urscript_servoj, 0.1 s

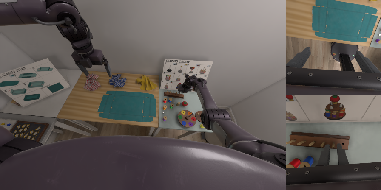R joints 38 16 -6 35 -35 -58 27, 629 -327 75, 17 1 -98, 3 -100 0, 17. L joints 139 45 -131 109 -77 30 145, 462 249 463, 0 0 -100, 0 -100 0, 110. Torso joints 876. Base. Camera 125 3 822, 52 3 -85, 5 -100 0
servoj([0.6602, 0.2827, -0.1076, 0.6180, -0.6038, -1.0050, 0.4644]) # right
rq_move(216) # right
servoj([2.4250, 0.7861, -2.2877, 1.8980, -1.3379, 0.5167, 2.5315]) # left
rq_move(0) # left
set_torso([0.876])
set_base([0.000, 0.000, 0.0000])

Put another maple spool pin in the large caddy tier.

servoj([0.6776, 0.2740, -0.1352, 0.5607, -0.5593, -0.9676, 0.4354]) # right
rq_move(255) # right
set_base([0.000, 0.000, 0.0003])
